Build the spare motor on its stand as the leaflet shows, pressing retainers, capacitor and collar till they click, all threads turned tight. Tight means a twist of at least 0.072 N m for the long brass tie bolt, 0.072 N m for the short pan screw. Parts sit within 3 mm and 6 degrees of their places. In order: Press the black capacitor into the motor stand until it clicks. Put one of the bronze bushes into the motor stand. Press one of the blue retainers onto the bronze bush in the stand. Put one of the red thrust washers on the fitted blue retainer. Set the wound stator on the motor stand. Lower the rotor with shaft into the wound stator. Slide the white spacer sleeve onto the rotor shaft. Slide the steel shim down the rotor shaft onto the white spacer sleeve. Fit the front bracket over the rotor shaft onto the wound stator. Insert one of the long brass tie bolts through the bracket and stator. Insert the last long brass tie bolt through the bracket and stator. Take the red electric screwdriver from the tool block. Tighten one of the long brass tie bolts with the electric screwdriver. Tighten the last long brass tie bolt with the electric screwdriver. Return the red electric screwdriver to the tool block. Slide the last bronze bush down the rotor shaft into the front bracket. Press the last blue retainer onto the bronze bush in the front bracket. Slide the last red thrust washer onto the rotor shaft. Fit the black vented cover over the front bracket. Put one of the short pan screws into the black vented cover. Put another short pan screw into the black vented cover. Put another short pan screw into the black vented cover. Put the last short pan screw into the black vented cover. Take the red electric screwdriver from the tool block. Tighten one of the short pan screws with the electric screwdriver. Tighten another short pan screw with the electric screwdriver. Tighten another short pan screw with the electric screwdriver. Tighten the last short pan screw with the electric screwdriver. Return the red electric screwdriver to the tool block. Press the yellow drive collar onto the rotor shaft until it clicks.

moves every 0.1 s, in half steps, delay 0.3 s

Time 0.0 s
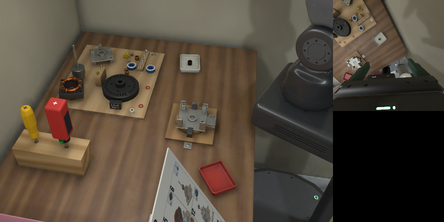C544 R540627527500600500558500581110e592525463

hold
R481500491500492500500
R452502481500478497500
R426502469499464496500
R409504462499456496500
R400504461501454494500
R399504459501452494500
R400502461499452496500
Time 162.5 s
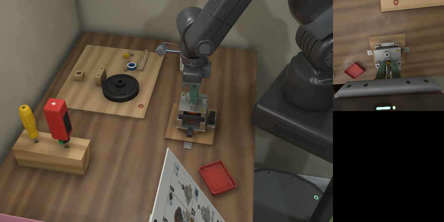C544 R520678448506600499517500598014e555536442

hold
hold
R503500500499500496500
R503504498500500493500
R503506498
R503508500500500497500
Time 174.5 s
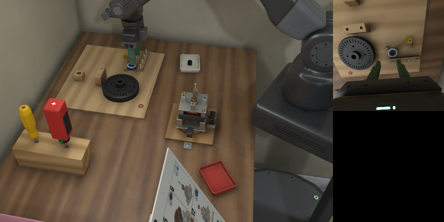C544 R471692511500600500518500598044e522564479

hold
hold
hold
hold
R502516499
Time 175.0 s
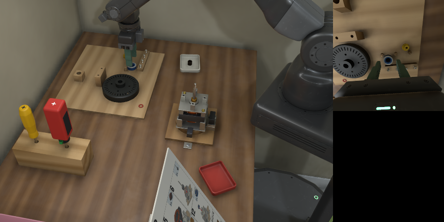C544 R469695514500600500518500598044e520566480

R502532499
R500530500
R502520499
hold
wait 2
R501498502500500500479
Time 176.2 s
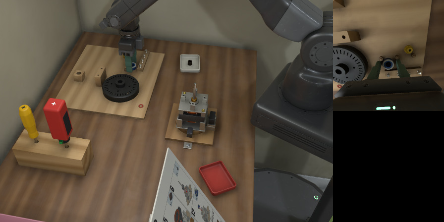C544 R469702514500600500518500598031e517571481

R502500499500500500491
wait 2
R503468498
R508438494500498500500
R519420479500494500500
R532422459500490500500
R547436442500482500500
R556452430500472500500
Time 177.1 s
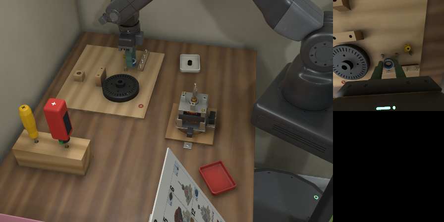C544 R470693513500600500517500599031e523563478

R560462425500470500500
R560464422500472500500
R561464424499474498500
R561462424499474498500
R561464424499474498500
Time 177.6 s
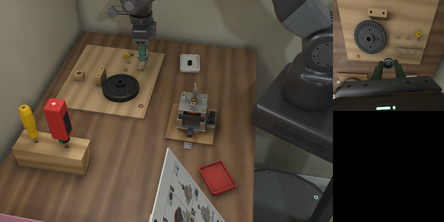C544 R484678495499600501496499600031e538546466

R561464424500472500500
R558464424498472501500
R560464422497474500500
R561464424499474498500
R560464425499474498500
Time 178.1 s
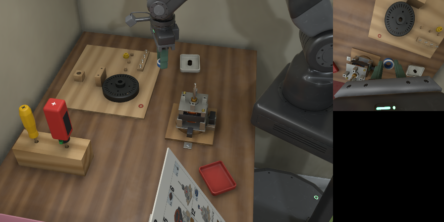C544 R500668474499600501470499595031e555535455

R558468426499472498500
R553476433500472500500
R538496453500482500500
R521512475
R507514490
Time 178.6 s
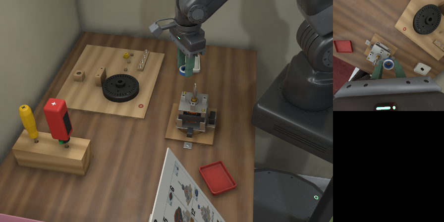C544 R516659453500600501446499584031e575528448

hold
hold
hold
hold
hold
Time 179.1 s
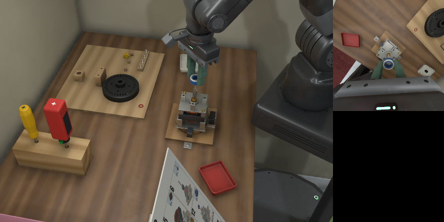C544 R520661448500600501442499582031e575528447

R498500501
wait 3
R503512500
R503528500
R501542502
R501550502
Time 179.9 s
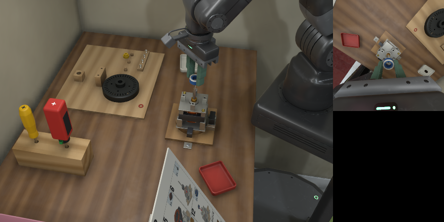C544 R519661448500600500442499582031e574529446

R500550500
R500542500498500501500
R503528500
R503514500
R501506502
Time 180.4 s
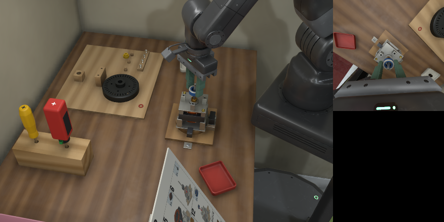C544 R519674448500600500442500582031e561533443

R501506502
hold
hold
R500498500
R501494502
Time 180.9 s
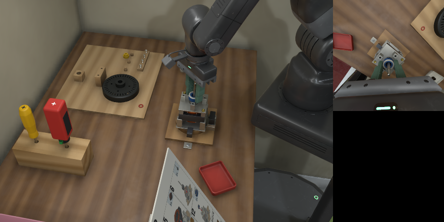C544 R520677448500600500442500582031e559534442

R501492502
hold
hold
hold
R501504502
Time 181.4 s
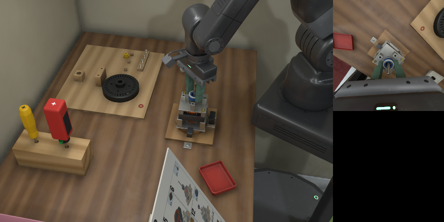C544 R520676448500600500442500582031e560534442

R501506502
R501508502
R503506500
hold
hold
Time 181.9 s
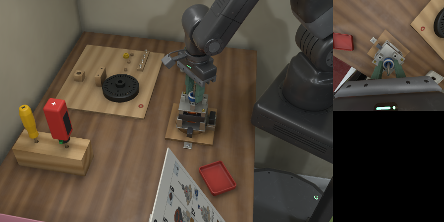C544 R519677448500600500442500582031e559534442

hold
R501498502
R501494502
R501492502
hold
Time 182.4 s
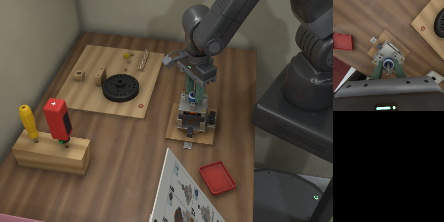C544 R520676448500600500442500582031e559534442

hold
R502500499
hold
R501504502
R501506502
R501508502
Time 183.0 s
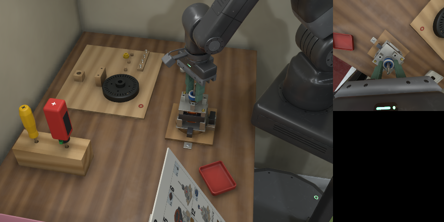C544 R520676448500600500442500582031e560534442

R503506500
hold
hold
R501500502
hold
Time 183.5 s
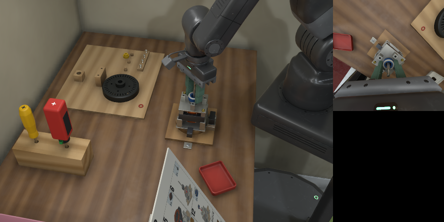C544 R520677448500600500442500582031e558535442

hold
R501504502
R501508502
R500510500
R500510500
R500514500
R500518500
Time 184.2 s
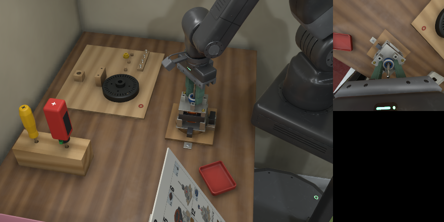C544 R520678448500600500442500582031e557535442

R500522500
R501524502
hold
hold
hold
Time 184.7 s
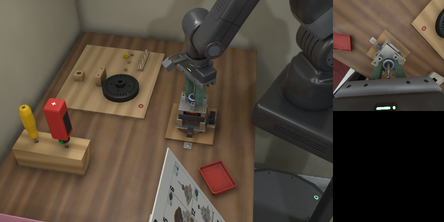C544 R519679448499600500442500582032e556536441

R501510502
R501502502
R501498502
R501496502
R501494502
hold
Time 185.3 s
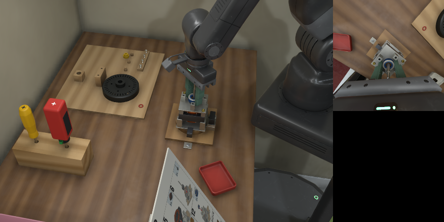C544 R519679448499600500442500582031e556536441

hold
R501494502500500500510
R501494502500500500507
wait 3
R503498500
R503482500
R503450500
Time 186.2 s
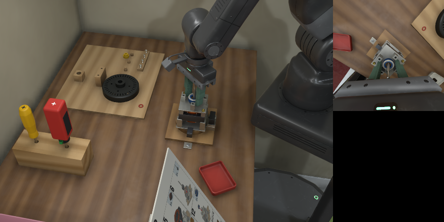C544 R519678448499600500442500582038e557535442

R501420502
R501402502
R489416508502506499481
R462452520500516497500
R440502526499522498500
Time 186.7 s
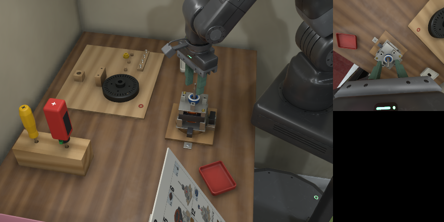C544 R519663448499600500442500582038e574529446

R431548530500524500500
R429572531500526500500
R432580532500526500500
R432580532501526502500
R432578532501524502500
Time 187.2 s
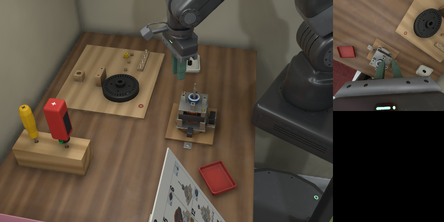C544 R504666455501600500460501591019e560533447

R433578531501526502500
R435580529501530502500
R447576526500524503500
R467564516
R486542508
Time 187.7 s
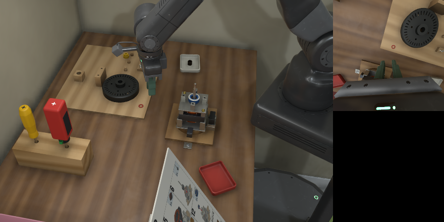C544 R485688463501600500484500599019e532550450

R497518502
R500502500
hold
hold
hold
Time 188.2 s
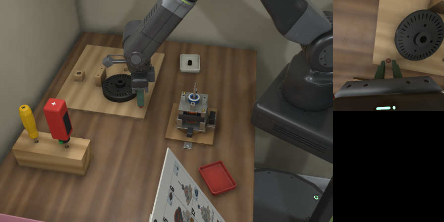C544 R480698465500600500489500599019e523558451

hold
R504496499
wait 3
R503508500500510500500
R503516500500516500500
R501518502500512500500
R501516502500506500500
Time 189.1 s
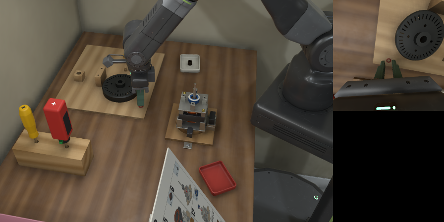C544 R480698465500600500490500599019e523559451

R503512500
R503508500
R503502500
hold
hold
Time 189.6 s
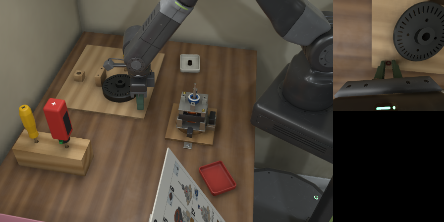C544 R480703465500600500497500600019e520562451

hold
R503500500500500500494
hold
hold
R503498500
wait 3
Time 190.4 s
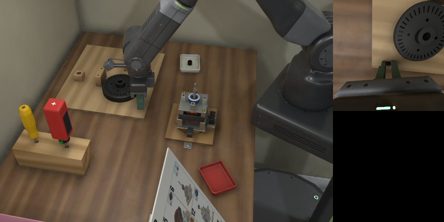C544 R480703465500600500497500600015e520562451

hold
hold
R501496502500500500505
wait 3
R503496500
R504480499
